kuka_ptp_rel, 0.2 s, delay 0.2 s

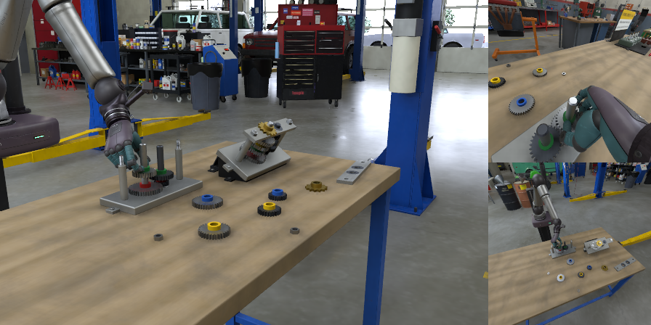R joints -21 33 2 116 86 -34 -3, 560 99 933, 42 23 -87, 49 -87 0, 12, tips 18 28 107, 18 64 109, 7 45 63, -10 43 56, -22 42 51. Torso joints 700. Base. Camera 1371 -670 1256, -54 80 -27, 83 56 0

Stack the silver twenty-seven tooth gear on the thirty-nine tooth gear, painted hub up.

PTP_REL {A1 -0.18, A2 0.98, A3 -0.23, A4 -0.10, A5 -1.30, A6 -0.01, A7 1.63}
GRIP(0.0)
